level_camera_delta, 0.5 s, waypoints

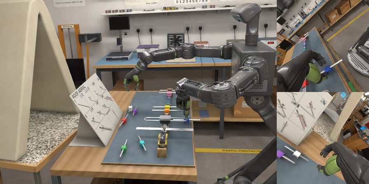R -72 560 1778, 1 100 0, -99 1 12, 32, tips 14 23 125, 23 70 125, 6 70 125, -10 40 66, -22 39 59. L 227 621 1458, 1 100 0, -14 0 -99, 28, tips 15 -25 124, 24 -68 125, 6 -68 125, -10 -40 66, -21 -39 59. Base. Camera 683, -2 31 95, 100 5 0

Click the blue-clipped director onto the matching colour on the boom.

R500500500500500500500t500500500r500500500l500500500 L501523501501501500504t500502500i500498500m500498500r500500500l500500500 B500500500
